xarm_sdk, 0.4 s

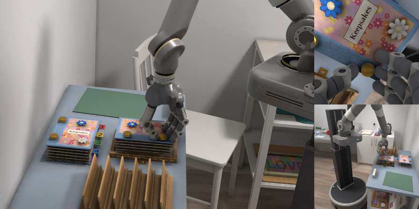R 334 320 93, -2 -4 -100, -46 -89 4, 27, tips 0 -26 176, 30 23 178, 0 24 178, -30 23 178. Base. Camera -428 1441 866, 51 -73 -45, -79 -60 7
arm.set_servo_cartesian([334.0, 319.9, 92.6, 177.5, -0.1, -27.4])
arm.set_gripper_position(150)
arm.move_thumb(0.0, -26.1, 176.1)
arm.move_index(30.3, 23.0, 178.1)
arm.move_middle(0.0, 24.2, 178.2)
arm.move_ring(-30.3, 22.8, 178.1)
base.move(0.0, 0.0, 0.0)

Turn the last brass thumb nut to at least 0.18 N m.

arm.set_servo_cartesian([333.3, 319.5, 86.3, 177.3, -0.1, -27.5])
arm.set_gripper_position(47)
arm.move_thumb(0.0, -14.8, 172.1)
arm.move_index(30.3, 17.7, 176.5)
arm.move_middle(0.0, 18.8, 176.1)
arm.move_ring(-30.3, 17.9, 176.5)
base.move(0.1, 0.0, 0.0)
